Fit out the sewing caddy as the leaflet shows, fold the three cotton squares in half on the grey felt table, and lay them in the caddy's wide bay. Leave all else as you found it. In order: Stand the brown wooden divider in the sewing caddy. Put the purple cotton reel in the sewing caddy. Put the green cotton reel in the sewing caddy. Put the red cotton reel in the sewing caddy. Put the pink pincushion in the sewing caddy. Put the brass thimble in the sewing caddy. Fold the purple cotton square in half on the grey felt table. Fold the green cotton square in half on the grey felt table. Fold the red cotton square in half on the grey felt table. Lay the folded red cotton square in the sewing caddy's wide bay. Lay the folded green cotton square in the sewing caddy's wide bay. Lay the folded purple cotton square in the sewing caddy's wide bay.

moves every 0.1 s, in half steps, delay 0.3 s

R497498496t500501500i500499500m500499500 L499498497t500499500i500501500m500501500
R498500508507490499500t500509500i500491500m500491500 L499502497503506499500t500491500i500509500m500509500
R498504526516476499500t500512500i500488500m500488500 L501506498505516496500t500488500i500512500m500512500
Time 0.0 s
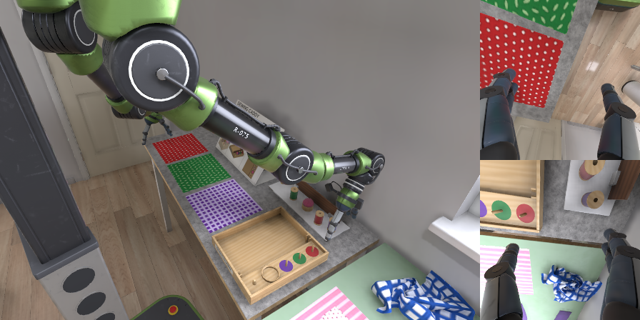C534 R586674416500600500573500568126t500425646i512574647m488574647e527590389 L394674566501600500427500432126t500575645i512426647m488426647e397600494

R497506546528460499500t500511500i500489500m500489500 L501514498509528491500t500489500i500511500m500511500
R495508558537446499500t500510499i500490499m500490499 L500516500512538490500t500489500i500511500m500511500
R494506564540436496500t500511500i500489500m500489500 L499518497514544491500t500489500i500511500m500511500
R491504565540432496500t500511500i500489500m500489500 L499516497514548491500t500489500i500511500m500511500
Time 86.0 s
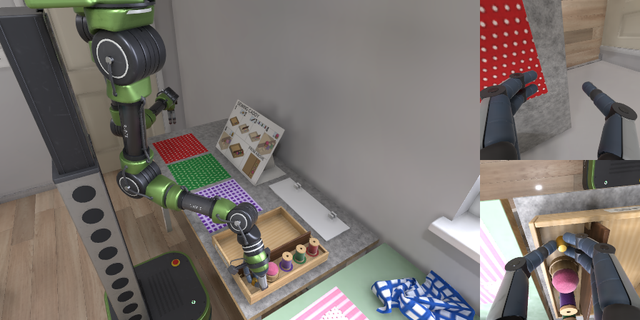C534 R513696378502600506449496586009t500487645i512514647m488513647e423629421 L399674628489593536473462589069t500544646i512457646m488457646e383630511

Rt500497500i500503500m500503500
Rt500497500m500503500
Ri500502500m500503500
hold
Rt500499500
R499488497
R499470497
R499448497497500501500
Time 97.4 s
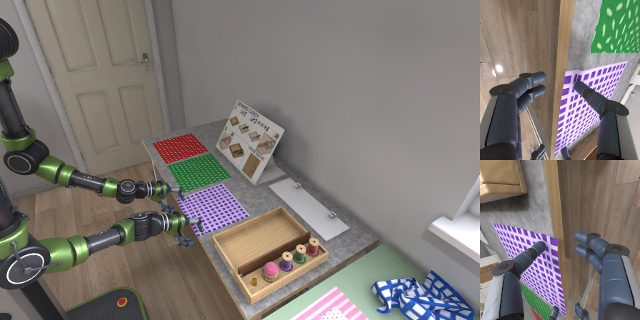C534 R457709434548583528428555459043t500469645i512530647m488530647e376630349 L432709479548583528572444541043t500531645i512470647m488470647e317630452

R491502495 L489504494
R488502494 L485506490
R485502490 L483504489
R483502489t500503500 L481504488
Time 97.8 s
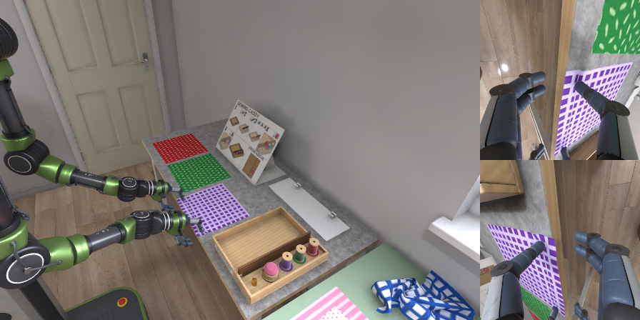C534 R457709434545586526426552458045t500467646i512530647m488530647e376630349 L431709479545585526574448542044t500532645i512470647m488470647e317630452

R485502490 L482504491t500495499
R487502491t500504500 L484502492
Rt500504499 Lt500494499
R493496496502500496500t500505499 L491496495501500498500
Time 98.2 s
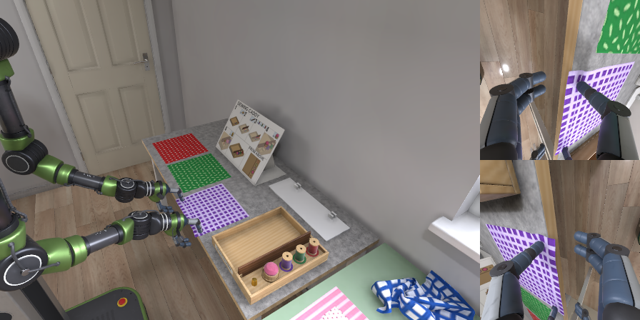C534 R455709433544586526426551458046t500467646i512530647m488530647e375630347 L429709478545585526574448542047t500535646i512470647m488470647e316630452

R495490497503500495500 L495490497503500495500t500494500
R496488498503500495500
L498492499503500495500
Rt500499500 Lt500502500
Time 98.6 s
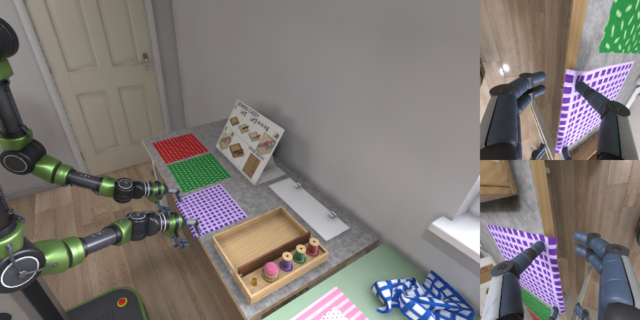C534 R454709432545585526426552458044t500469645i512530647m488530647e375629346 L428709477546585526574448542044t500531645i512470647m488470647e314629452

R498498499501500498500t500498501 Lt500503500
Lt500503500
R498500499t500498500
hold
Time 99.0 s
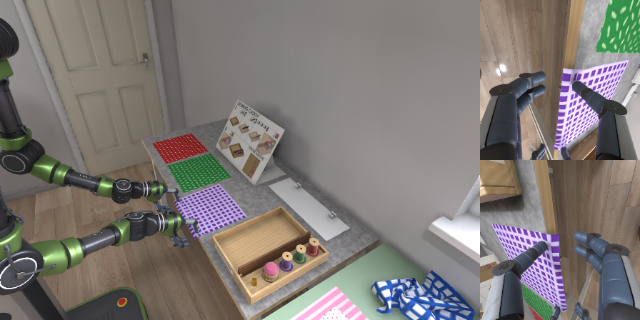C534 R454708432547584527427554458042t500471645i512530647m488530647e374629345 L428708477548584527573445542041t500529645i512470647m488470647e313629452

hold
R507500504499500502500 L505500503498500504500
R516502508498500504500 L512502508497500505500
R516508508497500505500 L513506509496500507500
R511512506 L508510506
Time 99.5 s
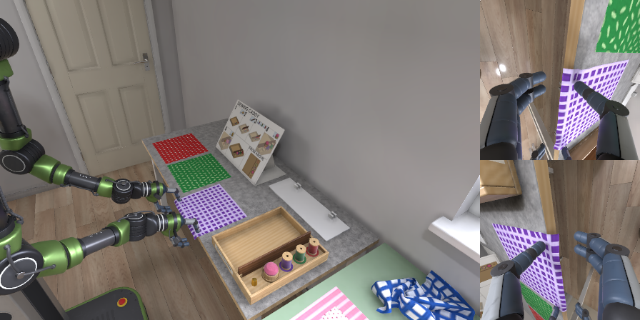C534 R454708432547584527427554458044t500469645i512530647m488530647e374629345 L428708477548584527572445542043t500531645i512470647m488470647e313629452

R504510502498500504500 L504510502498500504500
L498506499
R494504495 L493506496
R490504493 L489506494
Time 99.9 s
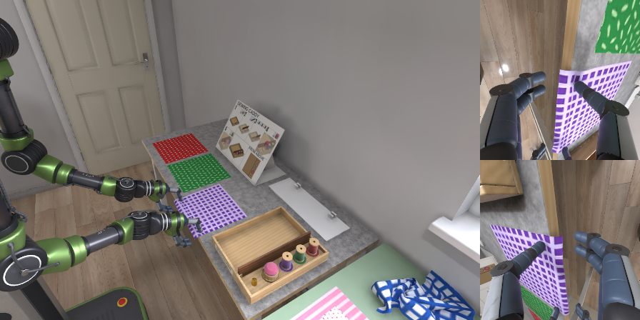C534 R456709433545585526426552458044t500469645i512530647m488530647e375630348 L430709478545585526574448542043t500531645i512470647m488470647e315630452

R487504491 L486506493
R485502490t500503500 L484504492
Rt500504500
Rt500505500 L489502494t500495500
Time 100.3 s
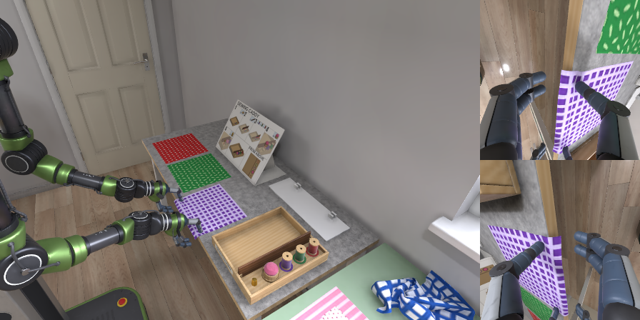C534 R455709433545586526426552458046t500467645i512530647m488530647e375630348 L429709478545586526574448543045t500533645i512470647m488470647e315630452

R496496495503500495500t500506500 L493498496505500496500t500494500
R499490497507500486500t500506500 L496492498508500488500
R504490502511500479500t500506500 L503492504513500480500t500494499
R511492506515500472500 L511492506516500474500
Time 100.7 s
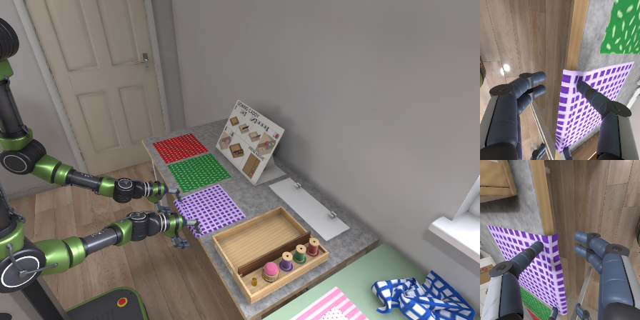C534 R454709432545586526426552458047t500466646i512530647m488530647e375629346 L428709477545586526574448543047t500535646i512470647m488470647e314629452

R513498509517500473500t500499500 L516498508515500472500t500501500
R516502513517498473500t500499500i500499500m500499500 L519502507515500472500t500501500i500501500m500501500
R516506513517498473500t500498500 L518506509515500472500
R512506511517498473500t500502500i500496500m500496500 L515506506517502473500t500497500i500504500m500504500
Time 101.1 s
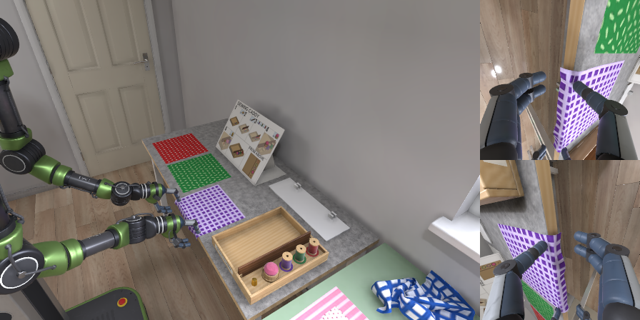C534 R455708432553580530431560461041t500472646i512530647m488530647e375629346 L428708478552580531569440540041t500528645i512470647m488470647e313629452

R509502509t500505499i500497499m500497499 L513502505t500495499i500503499m500503499
R508496506505500491500t500504500i500496500m500497500 L510496503505502491500t500497500i500503500m500503500
R505492503498500504500t500505499i500496499m500496499 L504492502498500504500t500497500i500502500m500502500
R501488498493500514500t500510497i500491498m500491498 L500488500492500512500t500491498i500508499m500508499
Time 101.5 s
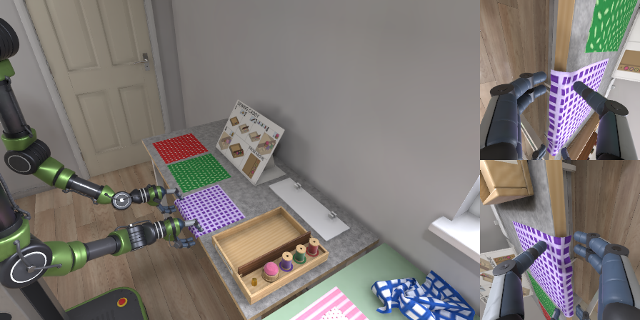C534 R458709434564568536441573466040t500471646i512529647m488529647e377630350 L431709479563568537559427534040t500529645i512472647m488472647e318630452

R496486495491500518500t500504500i500495500m500495500 L495486497491500518500t500496500i500504500m500504500
R491484495489500517500t500503501i500496501m500497501 L493484496489500517500t500497501i500504501m500504501
R489486494489500517500t500501502i500497501m500498501 L489486494491500518500t500498502i500503501m500503501
R490486497490500515500t500504500i500495500m500496500 L491486495490500515500t500497500i500504500m500504500
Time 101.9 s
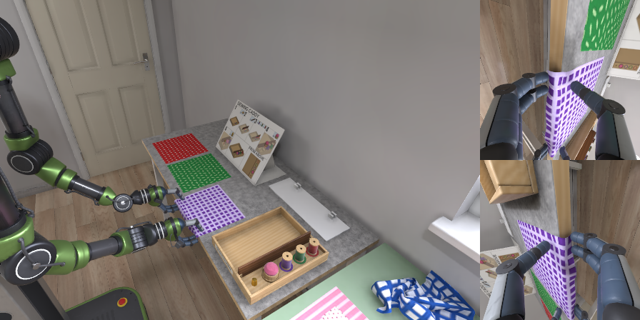C534 R459708435565567537442574467028t500478645i512523646m488523646e378630351 L433708480564567537558426533030t500523645i512476646m488476646e319630452

R492490498493500514500t500504500i500495500m500495500 L494490495493500514500t500495500i500506500m500506500
R495492497494500512500i500496500m500496500 L496492495494500512500t500498500i500503500m500503500
Rt500502500m500499500 L497496496495500509500t500493497i500505498m500505498
R498496499t500507497i500495498m500496498 L498496499t500498500i500502500m500502500
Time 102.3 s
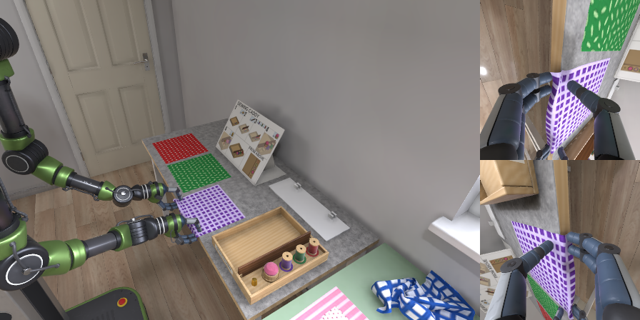C534 R458706434558575533435566463019t500482646i512518647m488519646e376630347 L431706479557575533565434537021t500519646i512481647m488481647e315630452

R500498500499498502500t500501500i500499500m500498500 Lt500495499i500505499m500505499
Rt500499500 Lt500492497i500507498m500507498
Ri500502501 Lt500502500i500499500m500499500
R498498499t500498501 Lt500504502i500498501m500498501
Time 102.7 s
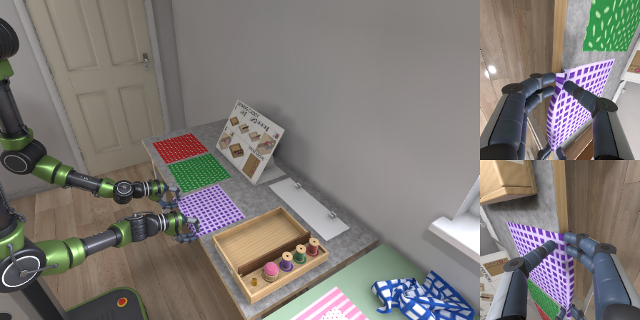C534 R457705434554579531432562461011t500486645i512513646m488515646e375629346 L431706479553579531569439539011t500513644i512486646m488486646e314630452

hold
hold
hold
hold
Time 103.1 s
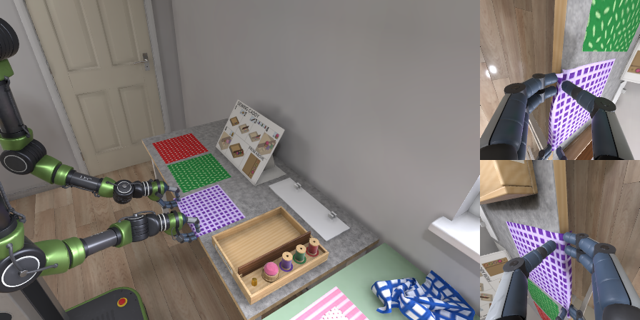C534 R457705434553579531432561460011t500485645i512514647m488514646e375629347 L431705479553579531569439539008t500513644i512488646m488488646e314630452

hold
hold
hold
hold
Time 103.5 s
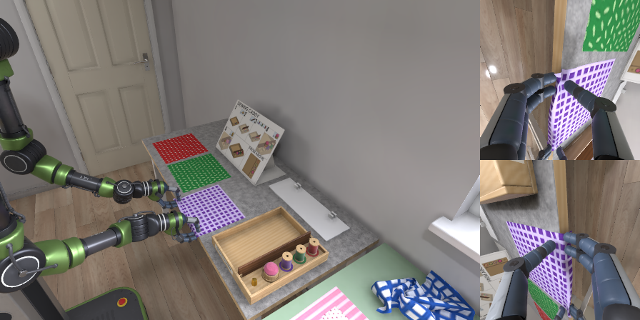C534 R457705434553579531432561460012t500485646i512514647m488514646e375629346 L431705479553579531569439539011t500515646i512486646m488486646e314630452

R484488492499502502500 L487488491
R475476487498502504500 L478476486498500504500
R486452493493502510500 L488452492494500511500
R508432506490502515500 L509432505490500515500
R548432534490500520500 L551432527488500519500
R589452559489498521500 L595450547488500519500
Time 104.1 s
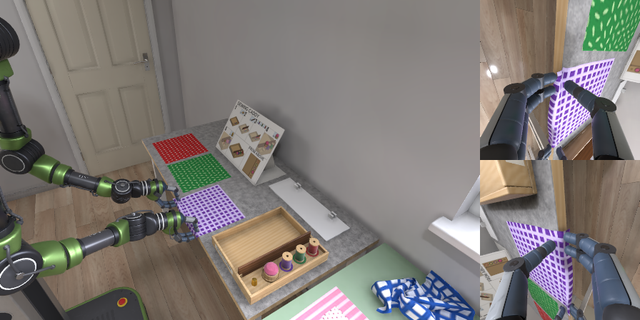C534 R455703433552580530431560460012t500485646i512514647m488514646e374629345 L429703478552580530569440540011t500515646i512486646m488486646e312629452

R620474581490498520500 L631474565488502519500
R640490591488498519500 L647490576490502520500
R644498593489498517500 L650498580491502518500
R641500589490500515500 L646502578492500516500
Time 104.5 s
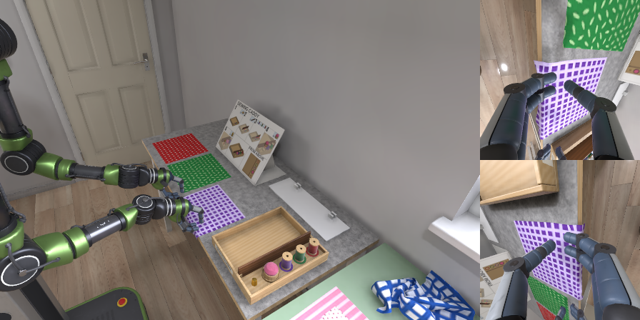C534 R463694438544586525425550458012t500485646i512514647m488514646e375630348 L437694482544586526574449543011t500515646i512486646m488486646e315630451

R628508580493500514500 L634508572493500514500
R613518570494500512500 L618518563492500512500
R591528554495500509500 L592526552494500511500
R567532539496500507500 L566532539
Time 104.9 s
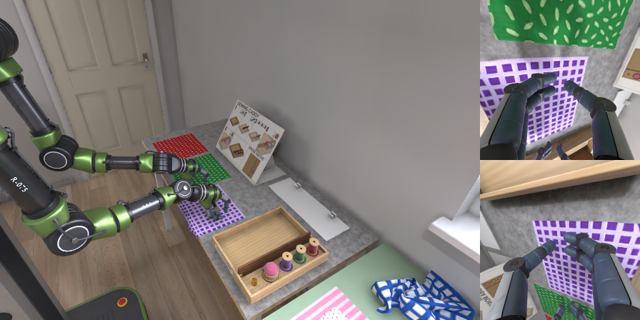C534 R486695452535591520421540455012t500485646i512514647m488514646e393629369 L461695494535591520579459545011t500515646i512486646m488486646e343629456

R540534523 L540534523498500504500
R519534512 L520536510
R503526504 L505526503
R498514499 L498516499
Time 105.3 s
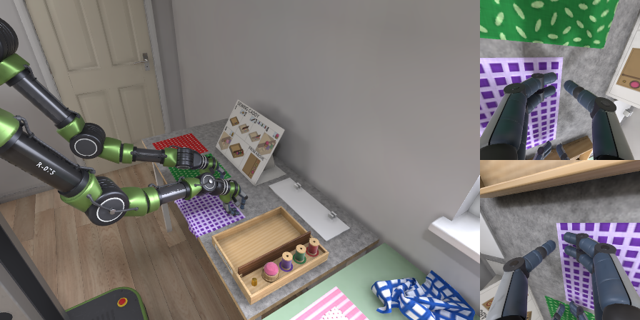C534 R501700461530594517419535454012t500485646i512514647m488514646e411621386 L477700503530594518581465547011t500515646i512486646m488486646e366621463

R502504501 L500504500
R505504503 L504504505i500499501m500499501
R512502506 L510502507i500497501m500497501
R514502507m500501501 L513502509
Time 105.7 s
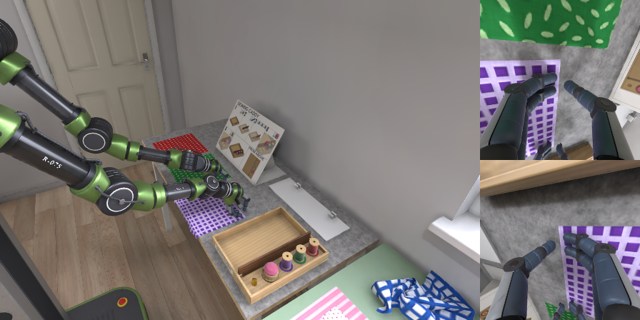C534 R502704462530594517418534453011t500485646i512513646m488513646e416617391 L478704503530594518581465546010t500515646i512488646m488488646e374616465

R512502506i500502501m500502501 L510502507
Li500497502m500497502
Ri500503501 Li500497502m500497502
hold
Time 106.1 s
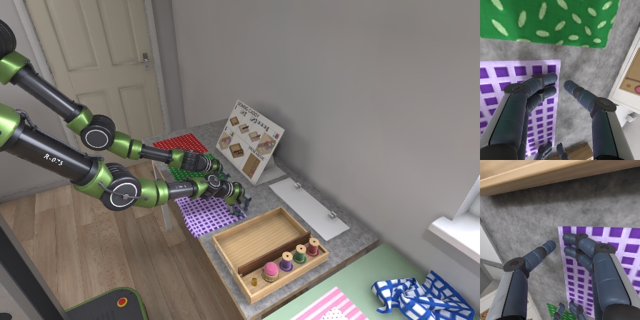C534 R504704463530594517418534454011t500485646i512513646m488513646e419615393 L480704504530594517582465547010t500515646i512487646m488487646e377614466

Rm500503502 Li500497502m500497502
Ri500503502
Ri500503502 Li500497502m500496502
Ri500503502 Li500496502
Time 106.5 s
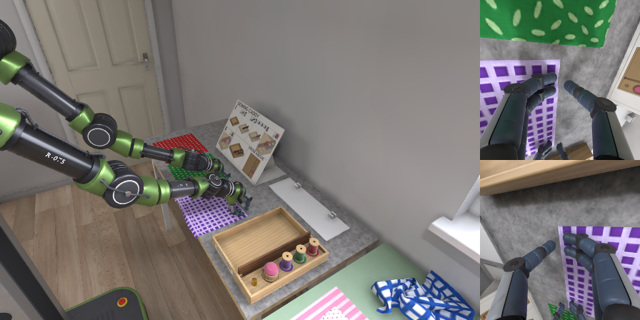C534 R505704464530594517418534453011t500485646i512513646m488513646e420614394 L481704505530594517582465546011t500515646i512487646m488487646e379613467

hold
R499498497 L496498500
R497482496i500504501m500503501 L496482500
R489468490t500494500i500511501m500510501 L487468495t500506500i500489502m500489502
R468460479501500498500t500485500i500519500m500518500 L465462484501500498500t500515500i500480500m500480500
R439462462503500495500t500485500i500514499m500514499 L436462467503500495500t500515500i500486499m500486499
R406470442504500493500i500507499m500508499 L403470448504500493500i500493498m500493498
